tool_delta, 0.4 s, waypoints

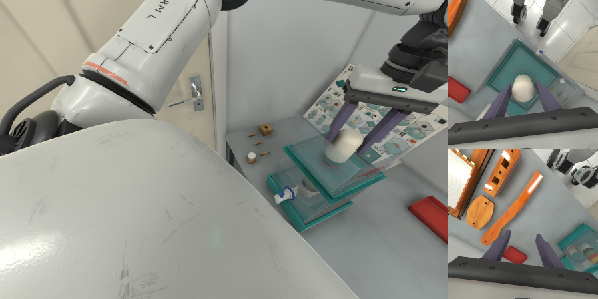R 497 311 -88, 13 98 17, -79 0 62, 67. L 291 285 267, -1 100 0, -93 -1 36, 63. Base. Head 54 49. Camera 569, 0 75 66, 100 0 0

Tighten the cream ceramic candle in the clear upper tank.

R500500500 L500500500500500497492 B500500500
